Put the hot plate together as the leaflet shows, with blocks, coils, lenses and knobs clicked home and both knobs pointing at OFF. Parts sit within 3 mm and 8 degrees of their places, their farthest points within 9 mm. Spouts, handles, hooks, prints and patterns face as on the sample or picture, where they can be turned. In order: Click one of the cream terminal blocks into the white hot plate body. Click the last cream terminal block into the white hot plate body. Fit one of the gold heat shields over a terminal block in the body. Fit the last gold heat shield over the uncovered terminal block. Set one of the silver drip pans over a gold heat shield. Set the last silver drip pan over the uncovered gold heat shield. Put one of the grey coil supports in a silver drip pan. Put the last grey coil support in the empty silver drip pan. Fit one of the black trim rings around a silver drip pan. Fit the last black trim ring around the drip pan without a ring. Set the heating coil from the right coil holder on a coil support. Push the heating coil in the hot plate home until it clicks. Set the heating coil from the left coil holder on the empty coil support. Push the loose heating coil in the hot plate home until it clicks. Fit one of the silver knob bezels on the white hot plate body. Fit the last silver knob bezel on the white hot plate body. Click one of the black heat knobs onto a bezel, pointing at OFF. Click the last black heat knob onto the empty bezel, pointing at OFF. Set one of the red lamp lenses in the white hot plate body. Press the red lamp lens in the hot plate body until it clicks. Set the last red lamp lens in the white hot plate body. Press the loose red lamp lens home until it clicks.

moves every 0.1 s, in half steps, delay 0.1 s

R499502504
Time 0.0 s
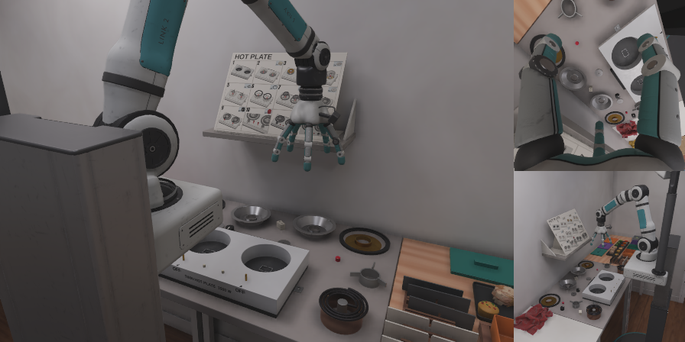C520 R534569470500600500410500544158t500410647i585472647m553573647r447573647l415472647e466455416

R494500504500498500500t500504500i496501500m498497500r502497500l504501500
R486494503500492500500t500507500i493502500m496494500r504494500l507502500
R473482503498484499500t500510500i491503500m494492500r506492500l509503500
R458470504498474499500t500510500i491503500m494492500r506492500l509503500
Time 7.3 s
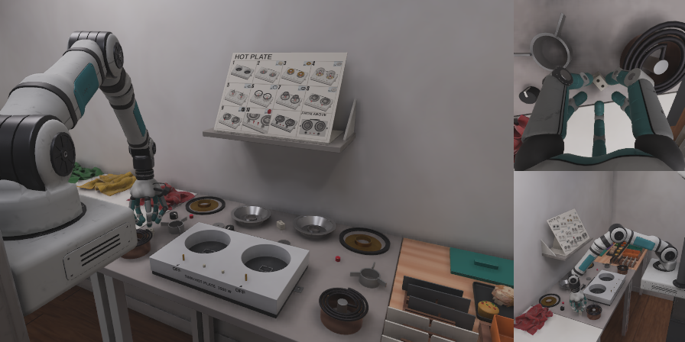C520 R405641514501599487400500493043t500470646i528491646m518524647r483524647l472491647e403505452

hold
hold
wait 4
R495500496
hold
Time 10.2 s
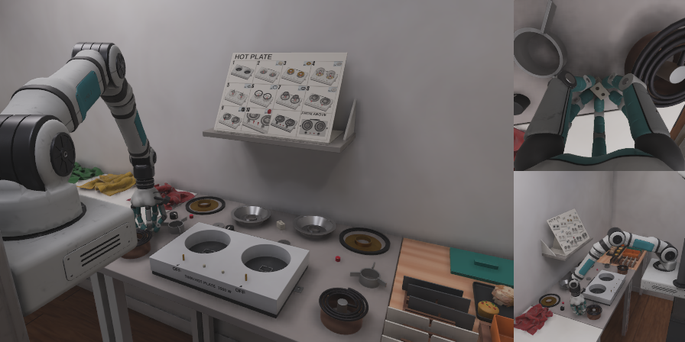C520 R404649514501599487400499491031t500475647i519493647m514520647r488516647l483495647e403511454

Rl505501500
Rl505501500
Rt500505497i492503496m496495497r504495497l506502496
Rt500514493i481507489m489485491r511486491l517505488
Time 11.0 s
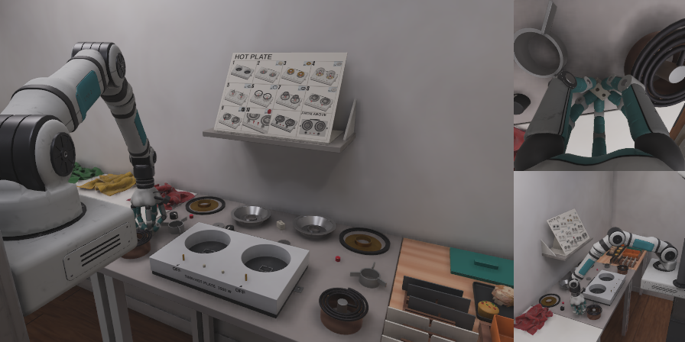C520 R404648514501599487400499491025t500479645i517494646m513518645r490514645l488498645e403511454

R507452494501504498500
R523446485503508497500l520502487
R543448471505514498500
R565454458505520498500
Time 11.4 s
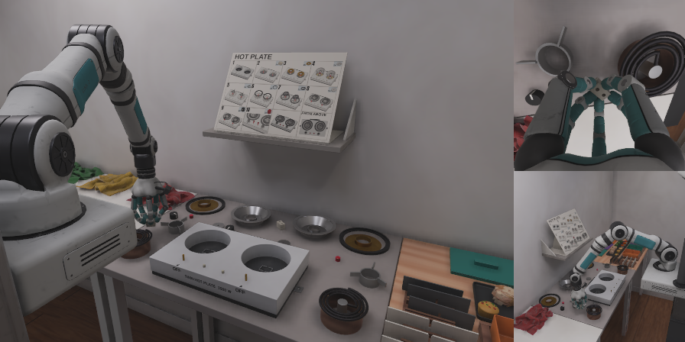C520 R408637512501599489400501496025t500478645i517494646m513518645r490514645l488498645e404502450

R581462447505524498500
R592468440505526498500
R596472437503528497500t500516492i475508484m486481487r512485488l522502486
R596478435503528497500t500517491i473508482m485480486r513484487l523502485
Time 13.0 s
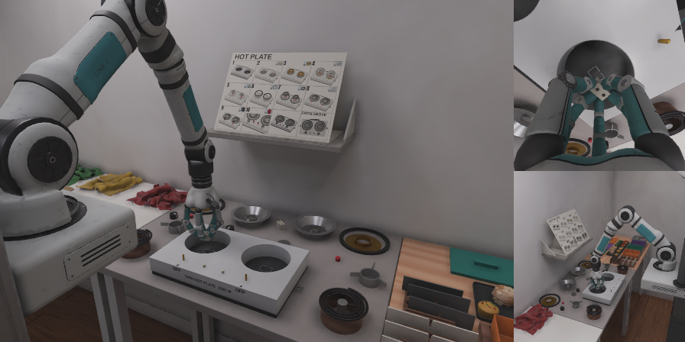C520 R460633480501600493410504544024t500479645i517494646m512517645r490513645l489497645e434484434

Ri468509476l528501480
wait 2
R498506499499502502500
R500512500495504507500
R504522501491508514500
R506532502489510519500
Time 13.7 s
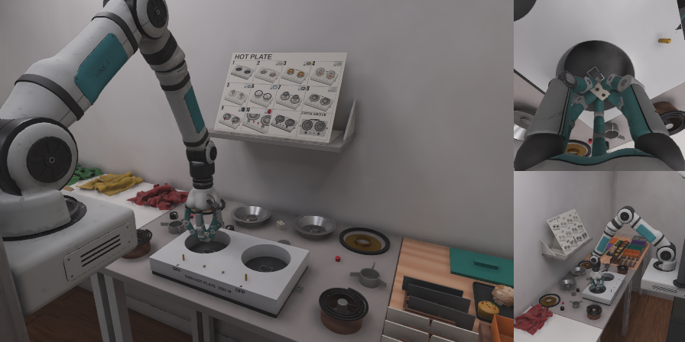C520 R460634480499600492411503545024t500478645i517494646m512517645r490513645l489497645e435485435

R506536502488512521500
R506536500487510519500
R503530499491506512500
R498522499496504505500
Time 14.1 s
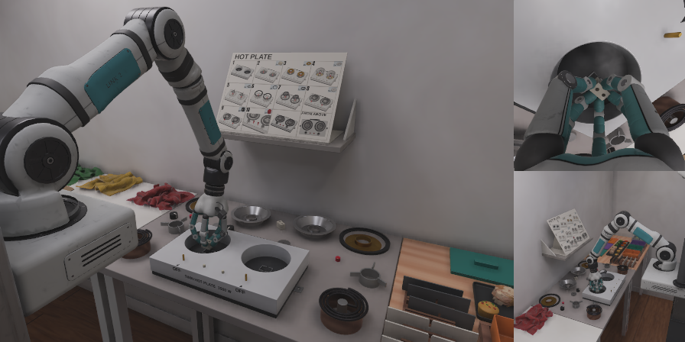C520 R461641481483597483415494552024t500478645i517494646m512517645r490513645l489497645e442496439

R498514499t500521487i467509475r517480483l528500481
R498508499
R502504501504500495500
R506504502505500491500
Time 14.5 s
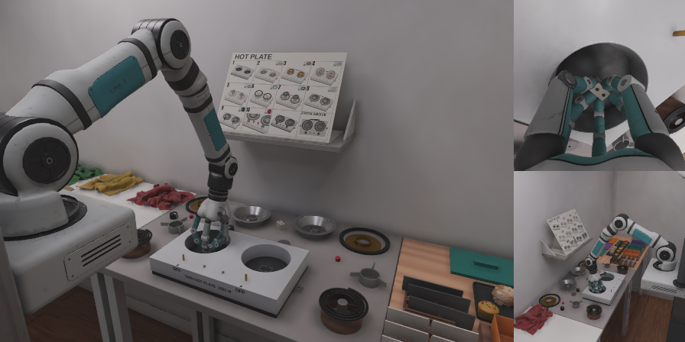C520 R462645481480596481416493554024t500478645i517494646m513517645r490513645l489497645e443499441

R498504499508500484500
R493504495510500480500
R493502495508500484500
R492502497506500489500
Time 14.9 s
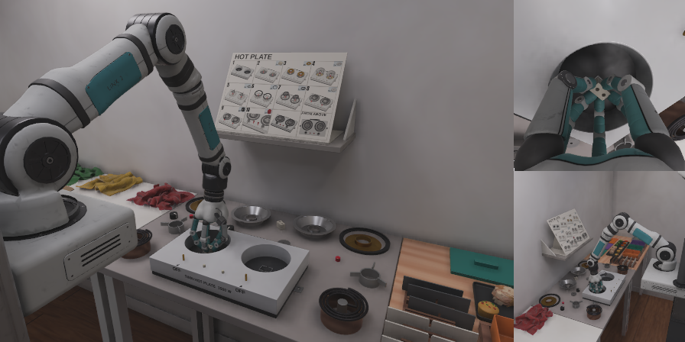C520 R462645481490599487416498554024t500479645i517494646m513517645r490513645l489497645e441496440

hold
R496502499501500496500
hold
hold
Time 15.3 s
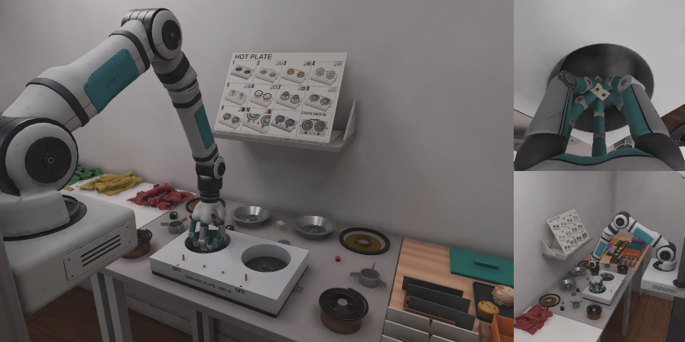C520 R462646481495599490416501554024t500479645i517494646m513517645r490513645l489497645e439495440

R497508497
R497516497r516480483l527499481
R497526497
R497532497t500521488i469510478r516478481l527508478
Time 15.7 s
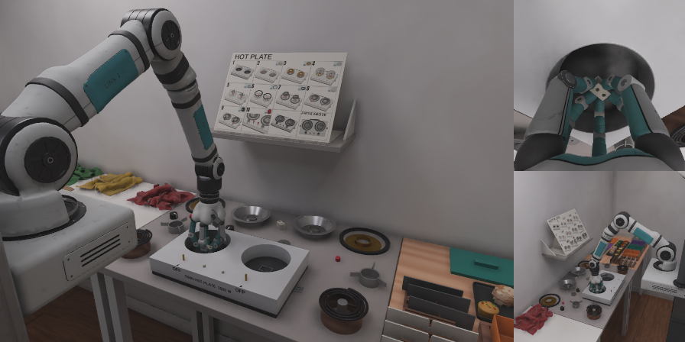C520 R462646481495599490416501554024t500479645i517494646m513517645r490513645l489497645e439495440

hold
R497528497
R496514499
R496500499
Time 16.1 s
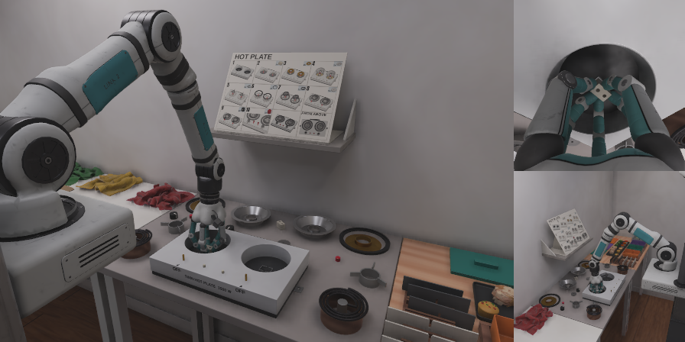C520 R462646481495599490416501554023t500479645i517495646m513518645r490511644l489499644e439496441

R496498499
R496498499
hold
hold
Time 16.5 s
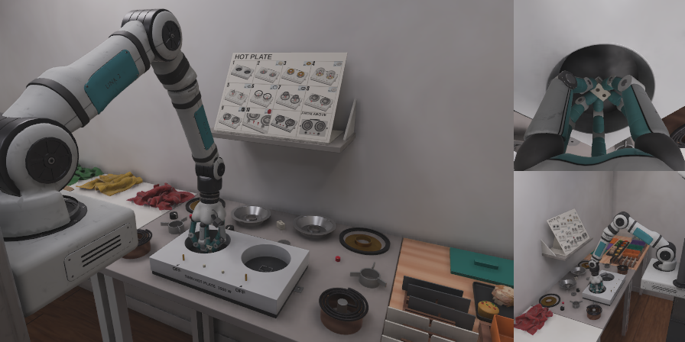C520 R462646480495599490416501554022t500479645i517495646m513518645r490511644l489499645e439495440

R496500499t500510495i483505491m491487492r509490492l515503491
Rt500500499i499500500m500499500r501500500l501500500
Rt500499500i501500500m501500500r500501500l499500500
R496502499r499500500
Rt500500499i500500499m500500499r500500499l500500499
Rt500500499i500500499m500500499r500500499l500500499
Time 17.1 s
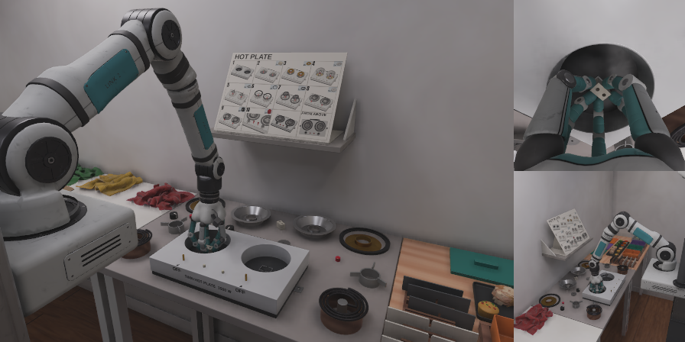C520 R462646481495599490416501554027t500477645i519494647m514520646r488513645l487498646e439495440

Rt500496499i504499499m502504499r497504499l496498499
R496500499t500489501i512496500m506508501r493512501l486494500
R496486499t500486501i515495500m509511501r491515501l479491500
R496468499t500491501i511496500m506507501r493512502l483493501
R496446499t500497501i505498501l491496502
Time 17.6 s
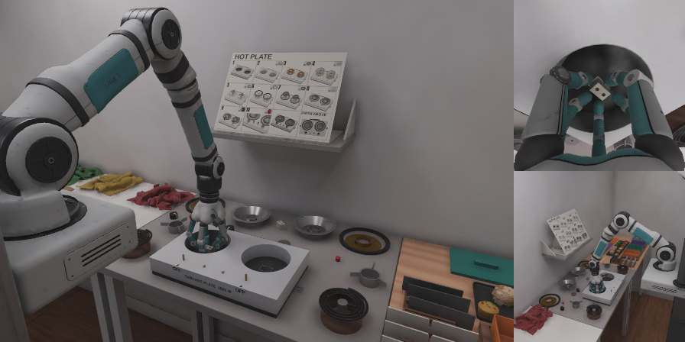C520 R462645480495599490416501554047t500467646i529491646m519526646r483522645l476493645e439494439

R497430501t500501501m500500501
R496440499r500501501
R496462499
R497482501m499499500
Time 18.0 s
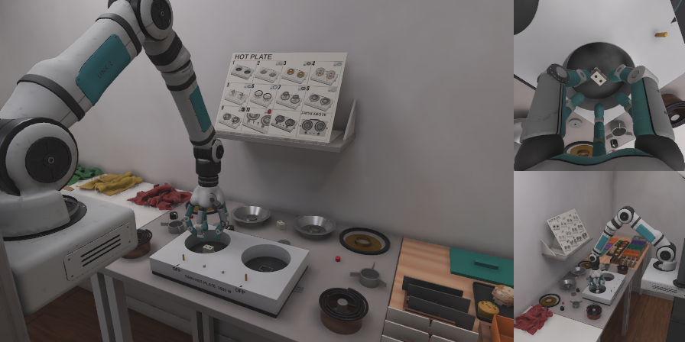C520 R462631480495599490416501554056t500464647i534489647m522530647r479528646l467489647e436484434

R497496501
R496502499
hold
hold
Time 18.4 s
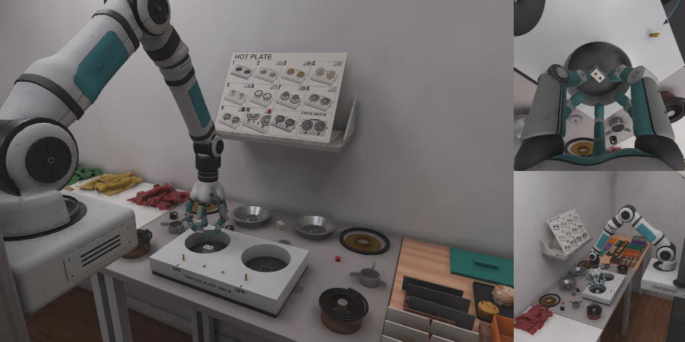C520 R462629480495599490416501554055t500465647i534489647m521529647r479529647l467489647e436483433

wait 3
R496500499e519516501
Re518518498
Re516520497
Re517520495
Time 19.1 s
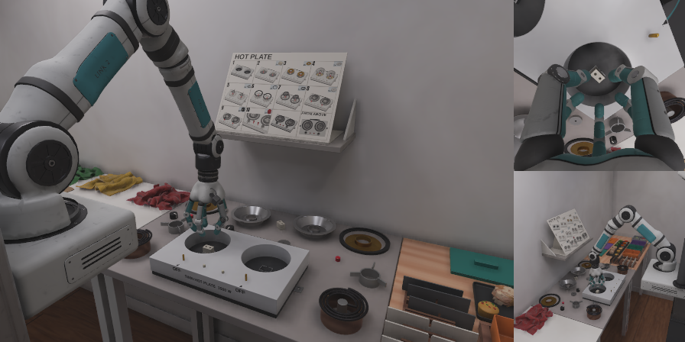C520 R462629480495599490416501554055t500465647i534489647m521529647r479529647l467489647e435483432

Re517520495
Re515522495
Re515524493
Re514524492
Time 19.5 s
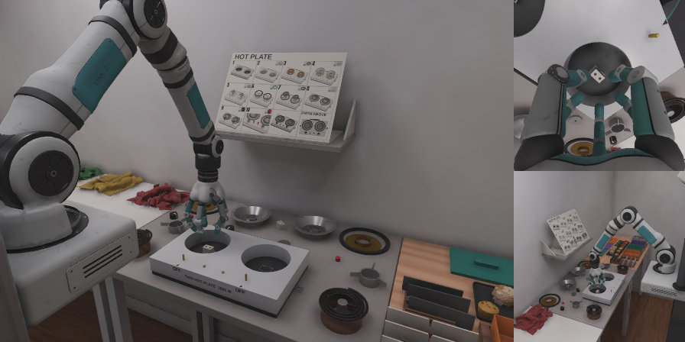C520 R462629480495599490416501554055t500465647i534489647m521529647r479529647l467489647e434485430

Re514526492
Re512528490
Re512528490
R496500499e510530489
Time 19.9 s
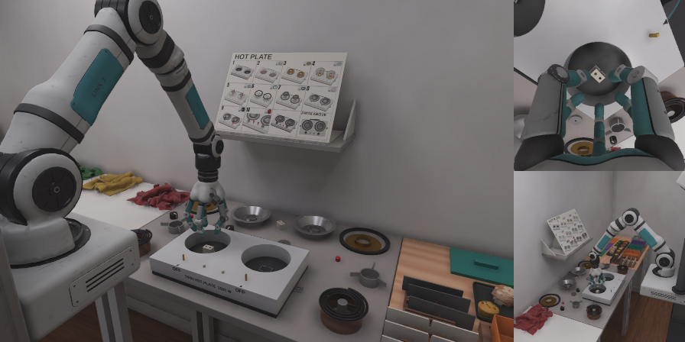C520 R462629480495599490416501554055t500465647i534489647m521529647r479529647l467489647e433488427

Re511532487
R496500499e511534487
Re510534489
Re510534489
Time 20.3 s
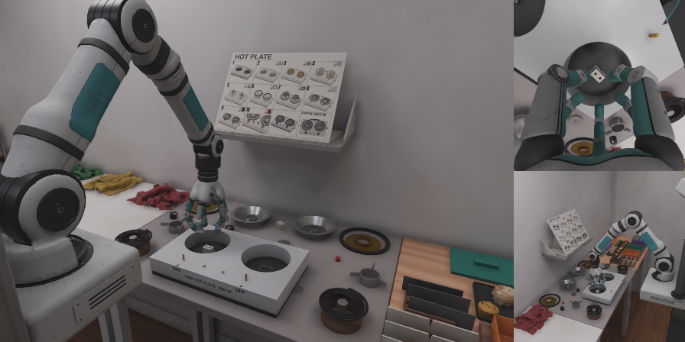C520 R462629480495599490416501554055t500465647i534489647m521529647r479529647l467489647e431492423

Re510536489
Re510536489
Re510536491
Re510536491
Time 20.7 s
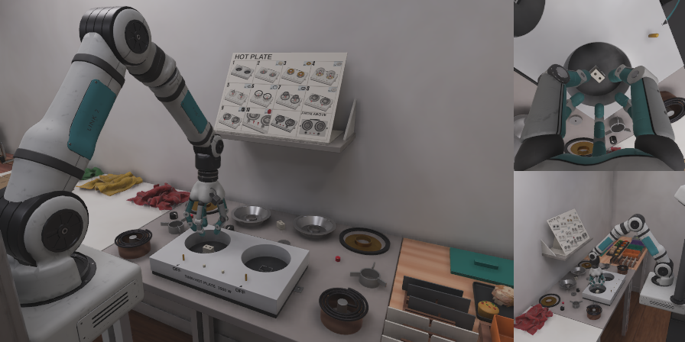C520 R462629480495599490416501554055t500465647i534489647m521529647r479529647l467489647e429496418

Re510538491
Re510538491
Re509538493
Re511538493
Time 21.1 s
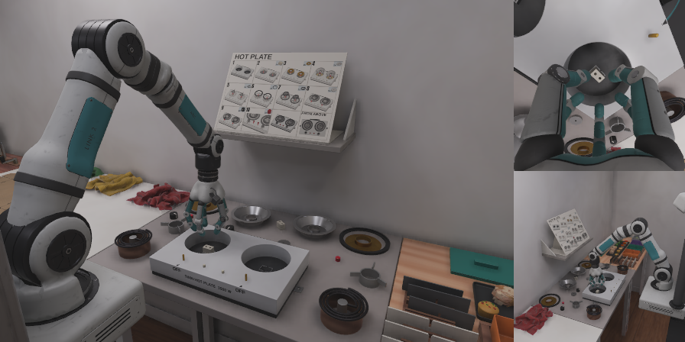C520 R462629480495599490416501554055t500465647i534489647m521529647r479529647l467489647e427502414

Re510540495
Re510540495
Re510540495
Re510540497
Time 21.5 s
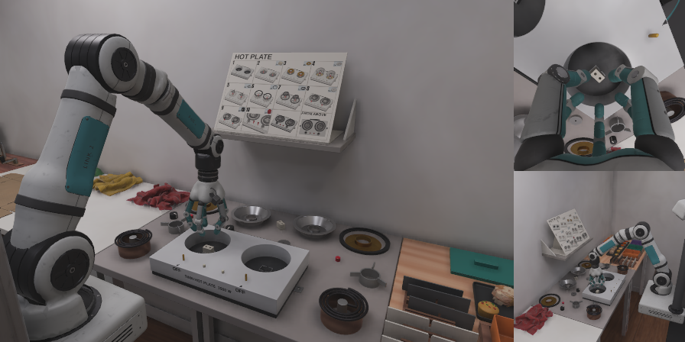C520 R462629480495599490416501554055t500465647i534489647m521529647r479529647l467489647e425508410

Re510540497
Re510540497
Re511542500
Re511542500
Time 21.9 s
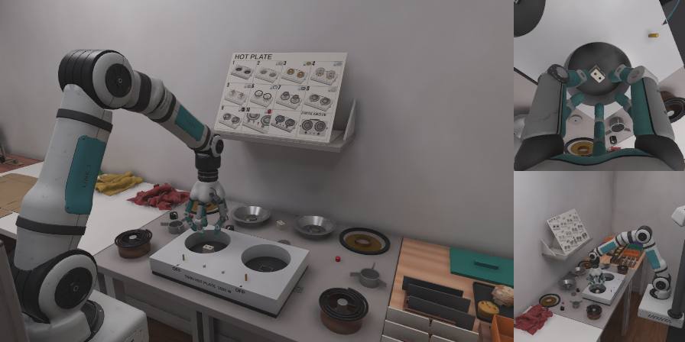C520 R462629480495599490416501554055t500465647i534489647m521529647r479529647l467489647e424515406

Re511542500
Re510542502
R496502499e510542502
Re512544502
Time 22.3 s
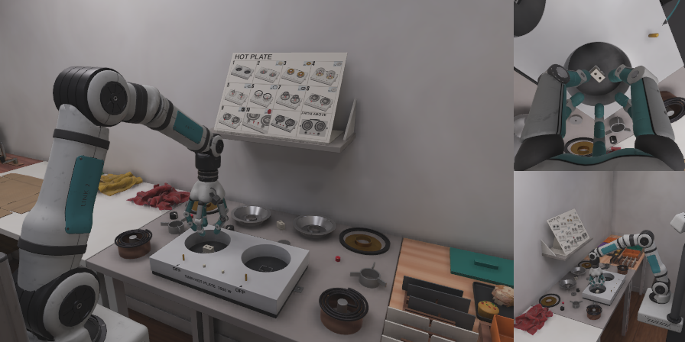C520 R462629480495599490416501554055t500465647i534489647m521529647r479529647l467489647e422522402

Re511540504
Re512532507
Re514528509
Re514526509
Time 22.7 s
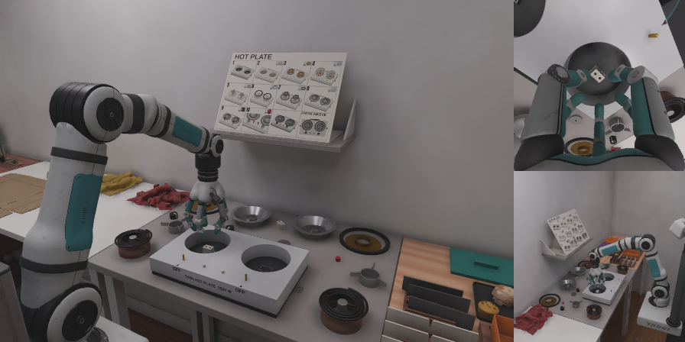C520 R462629480495599490416501554055t500465647i534489647m521529647r479529647l467489647e421528400

Re515526512
hold
R496504499e514520514
Re514520514
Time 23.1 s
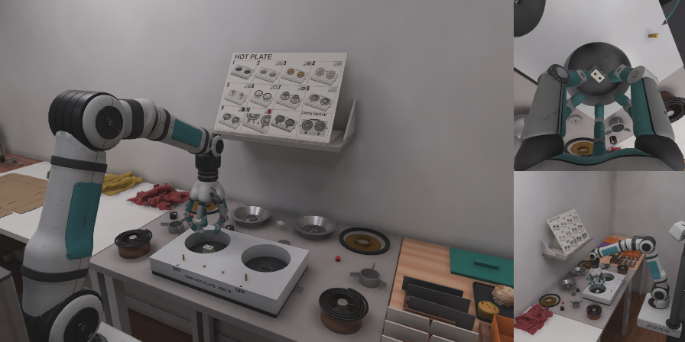C520 R462629480495599490416501554055t500465647i534489647m521529647r479529647l467489647e420532399

hold
hold
hold
hold
R508502507500494500500t500504500i496501500m498497500r502497500l504501500
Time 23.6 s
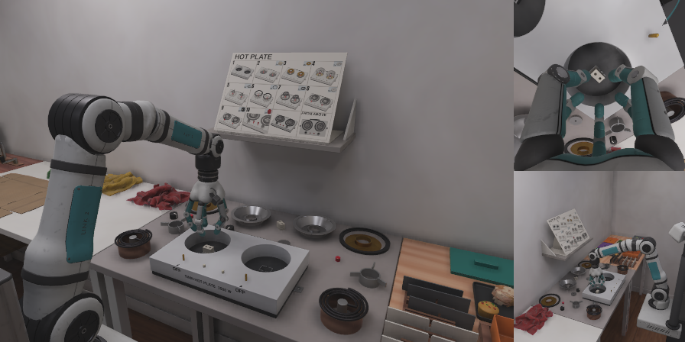C520 R462629480495599490416501554055t500465647i534489647m521529647r479529647l467489647e420533398

R521504518504488500500t500505500i494502500m497496500r503496500l505502500
R543506535510478497500t500505500m497496500r503496500
R565508550512466496500t500507498i491503497m494492497r506492497l509503497
R585510564515456495500t500501500i499500500m499499500r501499500l501500500
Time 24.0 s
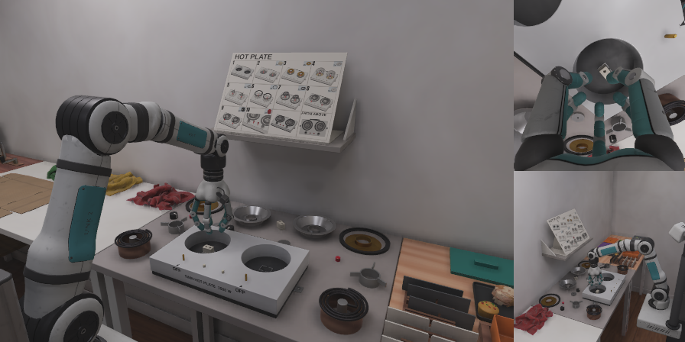C520 R467629485497600493411500545047t500469647i529491647m519526647r481525647l471491647e423535402

R597514572518450492500m500500501
R600518575519448488500i503499501m501502501
R601524574521446484500
R601530572525444479500
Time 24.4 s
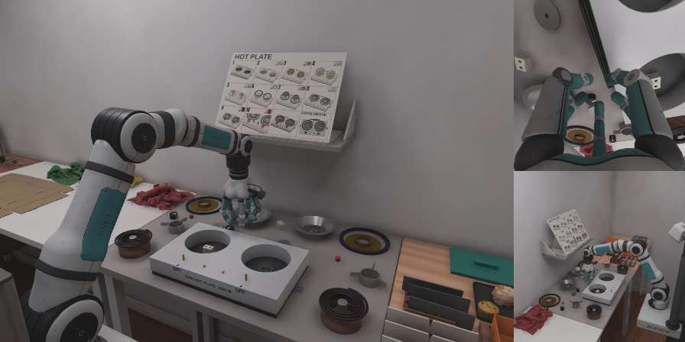C520 R486632499501600503401501515042t500471647i527491647m517524647r483523646l473491647e432542412

R598532568526446476500
R586530562525452473500
R570526552522462474500
R549516535516474480500
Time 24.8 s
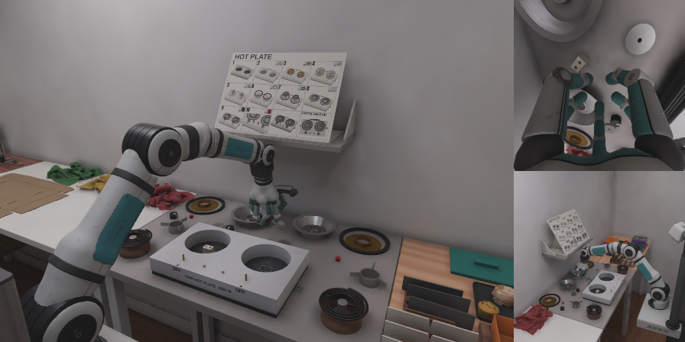C520 R511639517512596525406519472043t500471647i528491647m517524647r483524647l472491647e442551420

R528508521511484487500
R509504510
hold
R496500499501500498500
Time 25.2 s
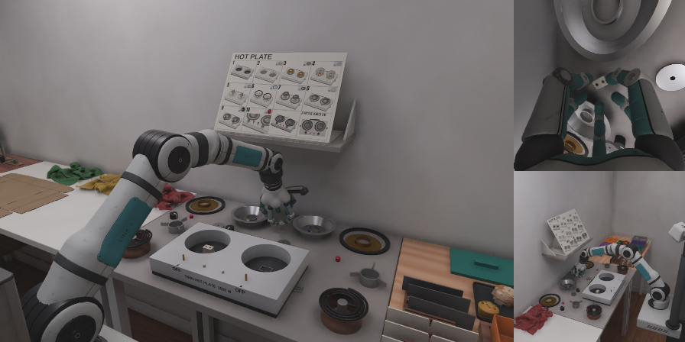C520 R519641523517592534413530462043t500471647i528491647m517524647r483524647l472491647e445555422

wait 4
R494500498
hold
hold
hold
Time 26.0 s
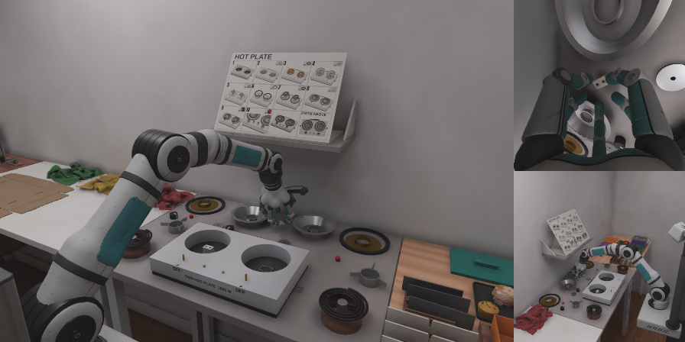C520 R519641523517592535413531462043t500471647i528491647m517524647r483524647l472491647e445554421

R496504500497500501500
R497510503492500504500
R502518507486500508500
R502526511481500510500
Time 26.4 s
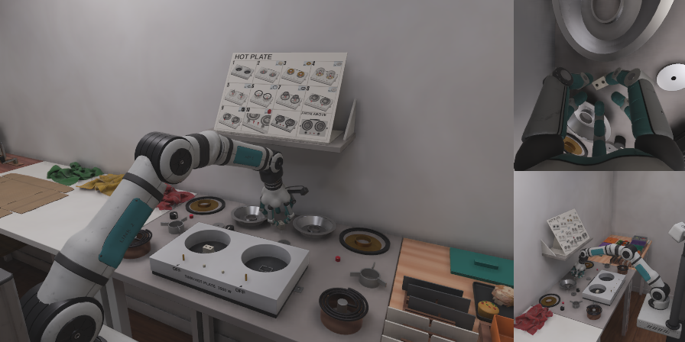C520 R519642524515594531412527460043t500471647i528491647m517524647r483524647l472491647e446556423

R501528509479500509500
R497526503479500509500
R494518500485500507500
R494512498490500503500
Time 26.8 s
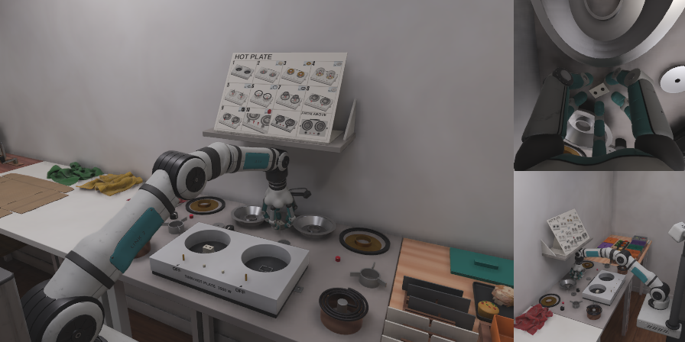C520 R520648525508598516411514457043t500471647i528491647m517524647r483524647l472491647e451569431

hold
hold
R495500496500500500500
hold
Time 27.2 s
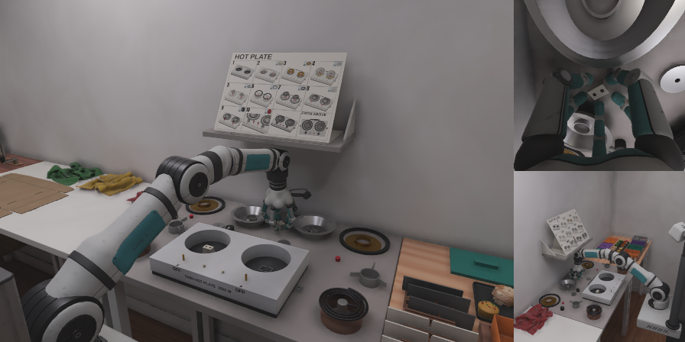C520 R519649525507599513411512457043t500471647i528491647m517524647r483524647l472491647e452573433

hold
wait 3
R497500497
hold
hold
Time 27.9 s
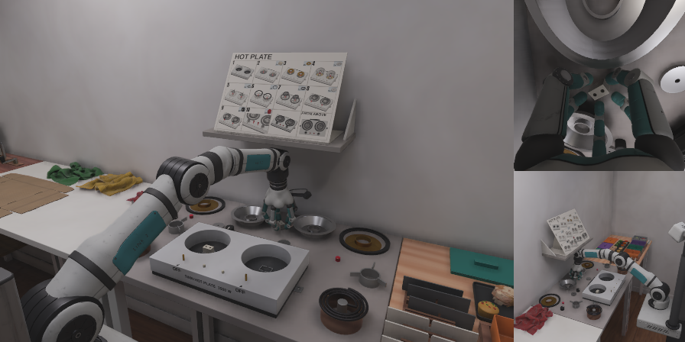C520 R520649526507599513411512456043t500471647i528491647m517524647r483524647l472491647e452573434

hold
Rt500504500i496501500m498497500r502497500l504501500
Rt500505500i495502500m497496500r503496500l505502500
Rt500505500i495502500r503496500l505502500
Rt500505500i495502500m497496500r503496500l505502500
Rt500505500i495502500m497496500r503496500l505502500
